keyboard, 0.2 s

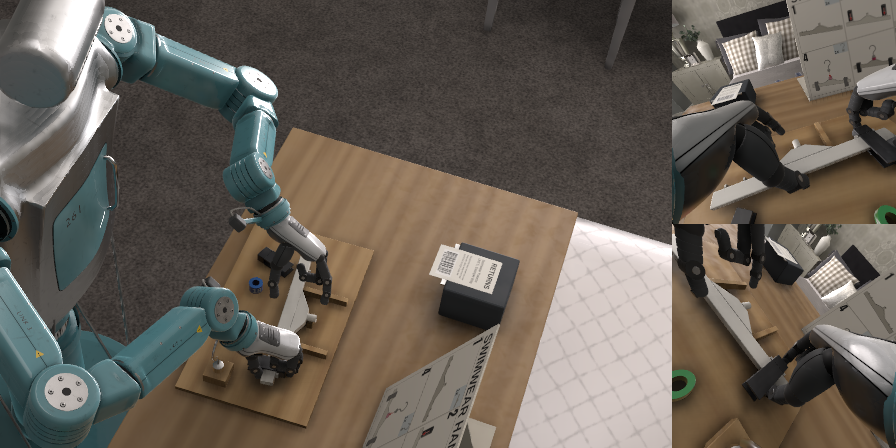R -3 1552 1055, 0 100 1, 100 0 5, 22, tips 14 21 124, 16 70 125, 7 45 63. L 34 1521 1194, -3 89 -45, -99 3 14, 49, tips 15 -3 125, 15 -90 125, 6 -44 72. Base. Camera 1584, 5 74 67, 100 -6 0

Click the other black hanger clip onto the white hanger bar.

R> x15 L> a13 r6 w25 i5 q12 j1 x1
